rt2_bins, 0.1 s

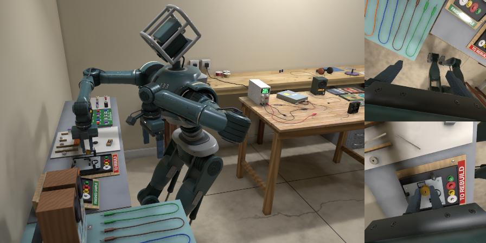R 449 -95 74, 0 -1 -100, -96 26 0, 23. L 283 289 232, 0 0 -100, 0 -100 0, 110. Base. Camera 647 1144 755, -45 -79 -41, -87 49 0

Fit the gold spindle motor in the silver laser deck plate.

0 124 139 124 128 128 128 211 128 128 128 128 128 128 0 128 128 128
